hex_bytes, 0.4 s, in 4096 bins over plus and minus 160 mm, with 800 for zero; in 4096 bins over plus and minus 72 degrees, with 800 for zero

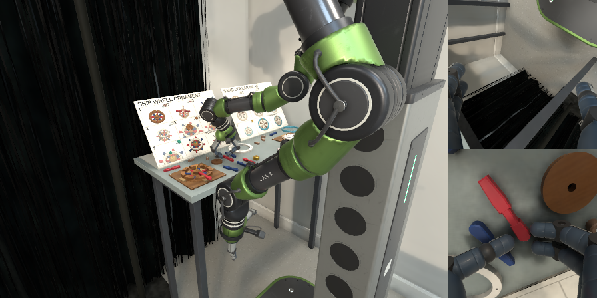R -15 425 1035, -9 99 12, -97 -6 -23, 17, tips 0 -17 128, 12 17 131, -12 17 131. L 37 517 631, 22 72 66, -42 68 -61, 126, tips 0 75 145, 12 -74 147, -12 -74 147. Base. Camera 1225, -1 35 94, 100 4 0

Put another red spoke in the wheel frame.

8037FD7FD800800800EF780082F80E8007BC7FE8007BF801800800800800800800000800800800800800800800800800800800800
